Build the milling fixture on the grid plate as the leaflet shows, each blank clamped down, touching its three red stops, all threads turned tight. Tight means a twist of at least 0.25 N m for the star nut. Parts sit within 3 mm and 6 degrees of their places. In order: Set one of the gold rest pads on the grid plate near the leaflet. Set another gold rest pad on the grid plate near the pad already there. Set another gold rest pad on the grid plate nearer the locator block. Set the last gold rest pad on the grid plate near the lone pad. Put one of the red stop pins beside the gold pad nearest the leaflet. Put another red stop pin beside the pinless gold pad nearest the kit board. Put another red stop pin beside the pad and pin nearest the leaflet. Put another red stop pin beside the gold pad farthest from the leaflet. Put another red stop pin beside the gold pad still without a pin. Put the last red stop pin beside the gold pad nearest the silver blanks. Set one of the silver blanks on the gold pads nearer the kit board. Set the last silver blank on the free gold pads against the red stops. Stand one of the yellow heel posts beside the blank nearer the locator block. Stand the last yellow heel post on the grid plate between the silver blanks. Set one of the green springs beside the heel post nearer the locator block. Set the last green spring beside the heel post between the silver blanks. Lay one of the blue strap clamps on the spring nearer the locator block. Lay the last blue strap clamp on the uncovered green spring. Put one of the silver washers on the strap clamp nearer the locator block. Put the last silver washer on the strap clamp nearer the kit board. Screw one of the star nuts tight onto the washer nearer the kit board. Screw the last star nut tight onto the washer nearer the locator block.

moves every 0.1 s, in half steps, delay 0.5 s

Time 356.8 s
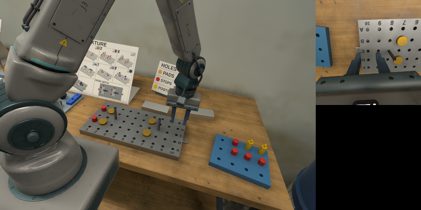C536 R531611374500600500402500519036e488481345

R609518475
R605524476500498500500
R590534480
R568542485
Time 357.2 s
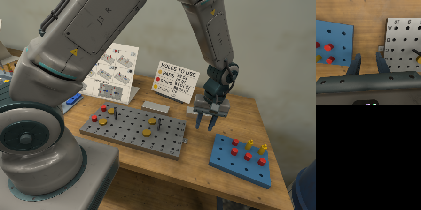C536 R554611369499600500402500518036e500488342

R537540493501500498500
R514532497
R502518500
hold
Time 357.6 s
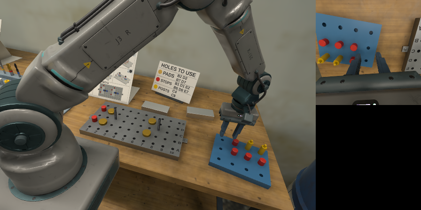C536 R576615364499600500401499516036e513500340

hold
hold
hold
hold
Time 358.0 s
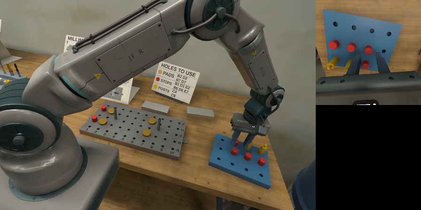C536 R586623362500600500401500515036e520510339

R500516500
R498532500
R498538500
R498532500
R500518500
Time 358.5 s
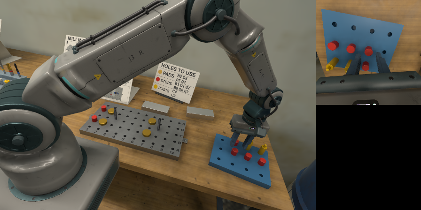C536 R586624362500600500401500515036e520510339

hold
hold
hold
R500500500500500500476
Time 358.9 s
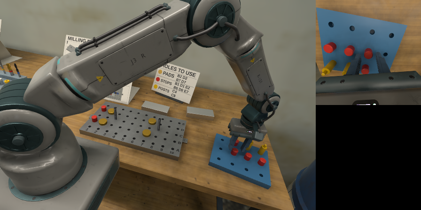C536 R585629362500600500401500515036e522513340

hold
hold
hold
hold
